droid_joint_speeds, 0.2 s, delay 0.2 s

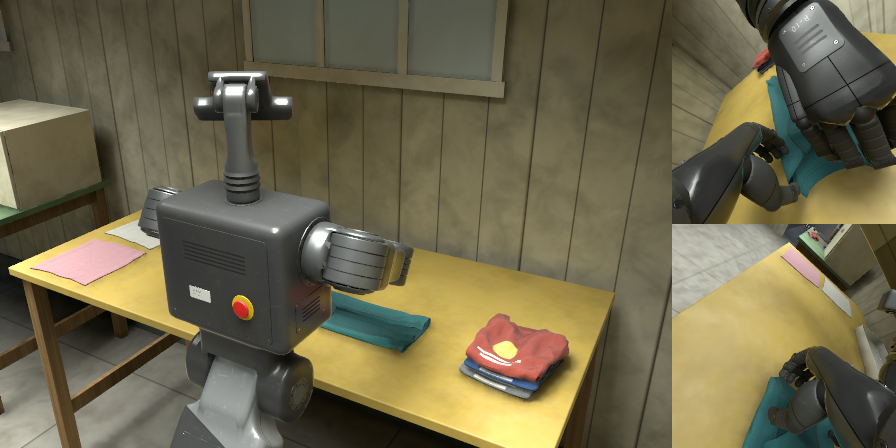R joints 64 -11 -88 68 66 -54 -7, 373 241 44, -1 -8 -100, 10 99 -8, 44, tips 15 17 125, 21 76 125, 4 76 126, -13 77 122, -28 79 109. L joints 58 47 -70 70 111 -65 -77, 495 246 40, 0 -6 -100, -8 99 -6, 44, tips 15 -17 124, 21 -76 125, 4 -77 125, -12 -77 121, -28 -79 109. Torso joints 338. Base. Camera -831 -707 905, 78 49 -39, 52 -85 -2

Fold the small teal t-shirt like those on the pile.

[0.00, 0.00, 0.00, 0.00, 0.00, 0.00, 0.00, 0.54, 0.000, 0.000, 0.000, 0.000, 0.000, 0.000, 0.000, 0.000, 0.000, 0.000, 0.000, 0.000, 0.000, 0.000, 0.000, 0.00, 0.00, 0.00, 0.00, 0.00, 0.00, 0.00, 0.54, 0.000, 0.000, 0.000, 0.000, 0.000, 0.000, 0.000, 0.000, 0.000, 0.000, 0.000, 0.000, 0.000, 0.000, 0.000, 0.000, 0.000, 0.000, 0.00]
